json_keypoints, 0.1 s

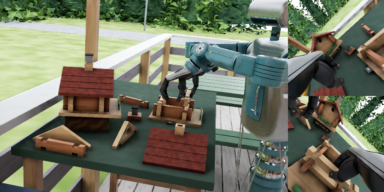R 447 -21 113, 0 1 -100, 97 -26 0, 13, tips 15 32 125, 21 59 126, 4 60 125. L 550 171 145, 1 0 -100, -98 20 -1, 28, tips 16 -25 125, 21 -68 125, 5 -68 125. Base. Camera 782 1443 497, -9 -96 -27, -99 7 8
{"right": {"points": [446.8, -21.5, 233.2, 430.7, -16.4, 113.2, 463.0, -25.0, 113.1], "thumb": [15.3, 31.5, 124.9], "index": [20.8, 59.5, 126.0], "middle": [3.8, 60.4, 125.2]}, "left": {"points": [548.8, 171.1, 264.9, 526.0, 175.7, 144.8, 573.2, 166.1, 145.1], "thumb": [15.6, -24.8, 124.8], "index": [21.4, -68.1, 125.3], "middle": [4.5, -68.0, 125.2]}, "base": [0.0, 0.0, 0.000]}

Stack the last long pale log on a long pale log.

{"right": {"points": [446.5, -20.9, 225.2, 436.6, -17.0, 105.2, 456.3, -22.5, 105.1], "thumb": [17.5, 44.4, 121.5], "index": [20.3, 50.0, 122.7], "middle": [4.0, 56.5, 124.2]}, "left": {"points": [548.6, 171.0, 264.9, 525.8, 175.5, 144.8, 573.1, 165.9, 145.1], "thumb": [15.5, -24.3, 124.0], "index": [21.3, -67.8, 125.2], "middle": [4.5, -67.7, 125.2]}}
